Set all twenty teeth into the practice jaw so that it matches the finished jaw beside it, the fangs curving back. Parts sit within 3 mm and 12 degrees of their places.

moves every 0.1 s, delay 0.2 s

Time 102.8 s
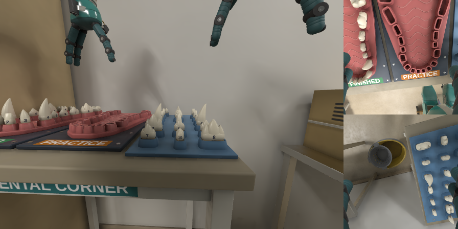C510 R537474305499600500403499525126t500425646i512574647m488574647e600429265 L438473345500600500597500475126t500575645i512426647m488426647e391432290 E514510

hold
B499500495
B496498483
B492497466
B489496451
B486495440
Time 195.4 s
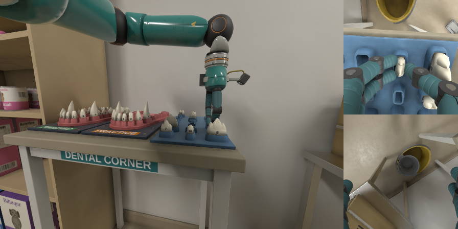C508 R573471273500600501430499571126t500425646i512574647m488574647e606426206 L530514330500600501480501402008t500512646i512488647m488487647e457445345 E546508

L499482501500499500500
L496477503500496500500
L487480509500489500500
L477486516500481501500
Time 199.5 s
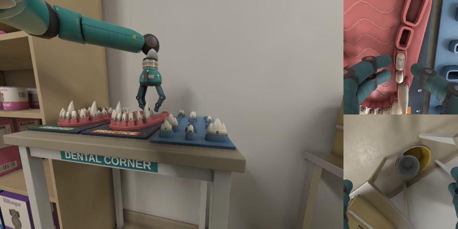C508 R573471273500600501430499571126t500425646i512574647m488574647e606426206 L479506364499600499596500472027t500523646i512479647m488478647e413446331 E546508

L514471467500534500500
L516478459500542500500
L518487455500546500500
L519501454500547500500
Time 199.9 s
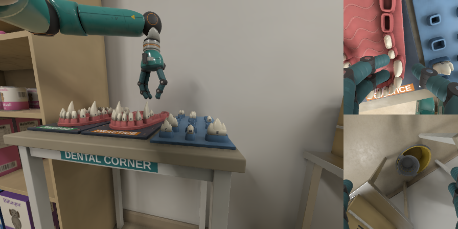C508 R573471273500600501430499571126t500425646i512574647m488574647e606426206 L482494357499600500586500449029t500523646i512477647m488478647e414445331 E546508

L519513455499547500500
L517524458499544500500
L515531463499539499500e512498506
L510532473499528499500e510499505
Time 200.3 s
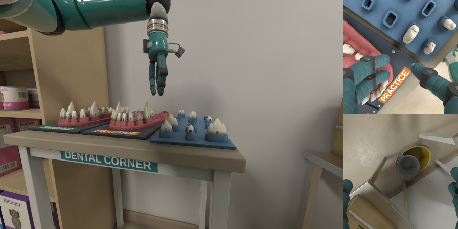C508 R573471273500600501430499571126t500425646i512574647m488574647e606426206 L490491338499600501534501406029t500523646i512477647m488478647e417444333 E546508

L507527483500517499500e508500504
L503520492500508500500
L501511498
L499505500
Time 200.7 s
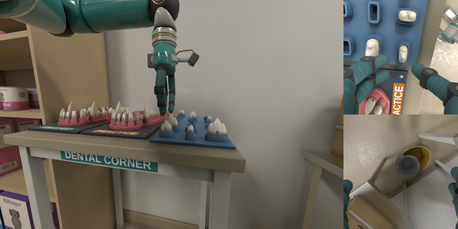C508 R573471273500600501430499571126t500425646i512574647m488574647e606426206 L496505324500600501482501402029t500523646i512477647m488478647e422443335 E546508

hold
hold
hold
L501506501t500494500i500507500m500506500
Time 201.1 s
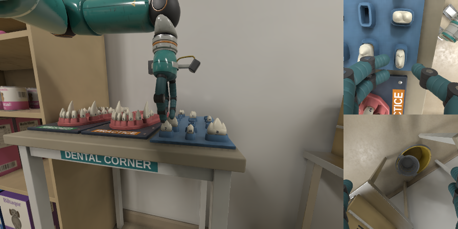C508 R573471273500600501430499571126t500425646i512574647m488574647e606426206 L496508323500600501480501402029t500523646i512477647m488478647e423443336 E546508

L501512500
L500514500t500493500
L500512500t500493499i500507499m500506499
L500509500t500494499i500507499m500506499
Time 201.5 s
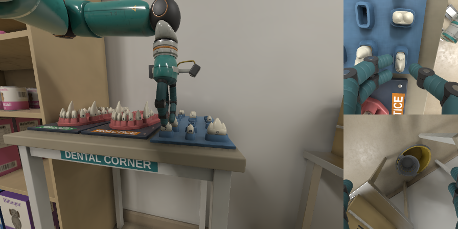C508 R573471273500600501430499571126t500425646i512574647m488574647e606426206 L496511323500600501480501402019t500518646i512483647m488482647e423444336 E546508

L500505500t500494500m500505500
Lt500499500i500501500m500499500
L500502500t500497498i500502499m500501499
Lm500502499
L500501500
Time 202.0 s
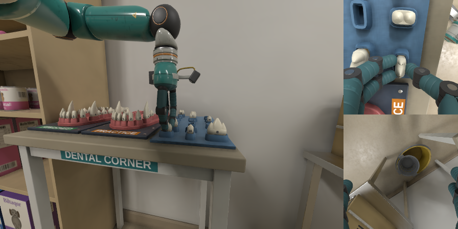C508 R573471273500600501430499571126t500425646i512574647m488574647e606426206 L496514323500600501480501402010t500514646i512487647m488486647e424444337 E546508

L500496500t500497499i500503499
L500490500
L499480501500498500500
L497471505500495500500
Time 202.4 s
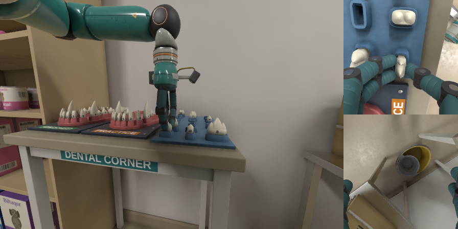C508 R573471273500600501430499571126t500425646i512574647m488574647e606426206 L496514323500600501480501402010t500514645i512487647m488486646e424444336 E546508

L490462514500487500500
L482457524500478500500
L473460535500466500500
L466466544500457500500
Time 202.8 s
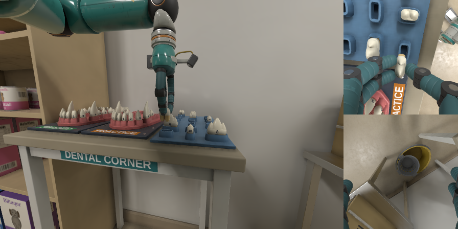C508 R573471273500600501430499571126t500425646i512574647m488574647e606426206 L494502326500600501489501401010t500514645i512487647m488486646e420443334 E546508

L462477549500453501500
L461488550500452501500
L461502551500451501500
L461514551500451501500e488507492
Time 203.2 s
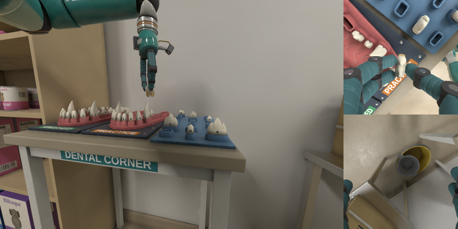C508 R573471273500600501430499571126t500425646i512574647m488574647e606426206 L480487344500600500547500412010t500514645i512487647m488486646e409445328 E546508

L462525550501452501500
L464532548501454500500
L469534540501462501500
L477530530501471501500
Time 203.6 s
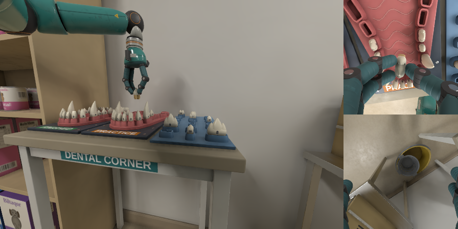C508 R573471273500600501430499571126t500425646i512574647m488574647e606426206 L464492365500600499594500465010t500514645i512487647m488486646e404448324 E546508

L487522518501483501500
L495514508501493500500
L499507502501498500500
hold
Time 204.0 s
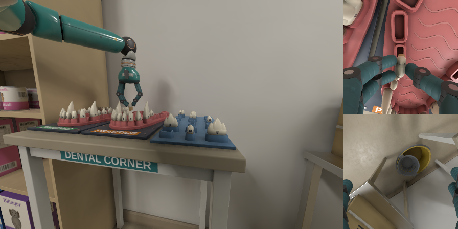C508 R573471273500600501430499571126t500425646i512574647m488574647e606426206 L453504378500600499600501509010t500514645i512487647m488486646e404448323 E546508

L500500500
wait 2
L501501499500499501500
L501503499500498503500
L501505499
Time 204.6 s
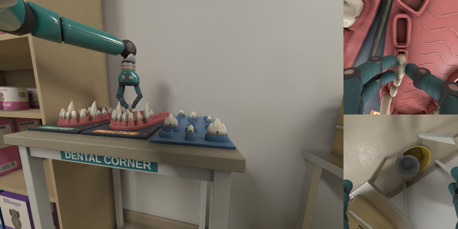C508 R573471273500600501430499571126t500425646i512574647m488574647e606426206 L453506379500600500599500511010t500514645i512487647m488486646e404448323 E546508

L501507499
L500509500
L500509500
L500507500
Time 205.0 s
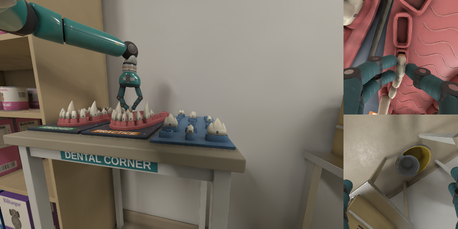C508 R573471273500600501430499571126t500425646i512574647m488574647e606426206 L453507378497600500599503513010t500514645i512487647m488486646e404448324 E546508

L500505500
L500503500
hold
hold
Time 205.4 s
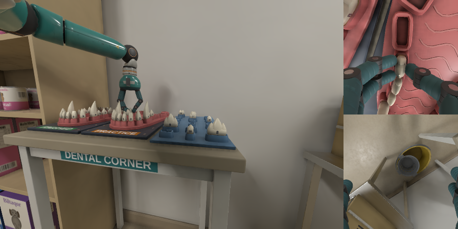C508 R573471273500600501430499571126t500425646i512574647m488574647e606426206 L453511378497600500599503513010t500514645i512487647m488486646e404448324 E546508

Lt500499500i500501500m500501500
L500502499t500499500i500501500m500500501
Lt500502500i500498500m500498500
Lt500503500i500497500m500497500
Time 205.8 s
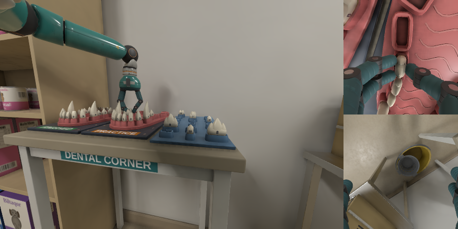C508 R573471273500600501430499571126t500425646i512574647m488574647e606426206 L453511378497600500599503513011t500514645i512487647m488486647e404448324 E546508

Lt500504500i500496500m500496500
Lt500507500i500492500m500493500
Lt500506500
Lt500505500
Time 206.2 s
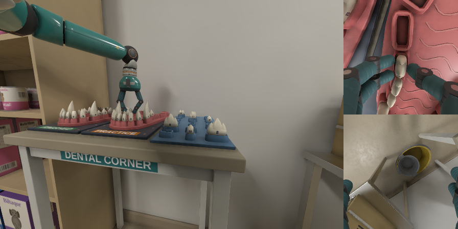C508 R573471273500600501430499571126t500425646i512574647m488574647e606426206 L453511378497600500599503513017t500517645i512483647m488483647e404448324 E546508

Li500498500
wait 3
L500498501
L500495501
L500490500
